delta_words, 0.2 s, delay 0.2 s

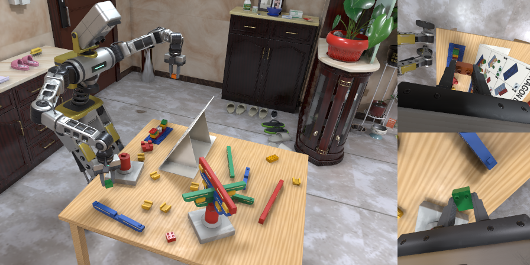R -331 928 1050, 0 100 0, -88 0 -48, 31. L -91 675 1697, 0 100 0, 93 0 -38, 31. Base. Camera 1011, 4 52 85, 100 -7 0

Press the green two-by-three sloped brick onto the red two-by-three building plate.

R right 12 up 49 away 40 ccw 16 close 31 L right 0 close 10 B500500500
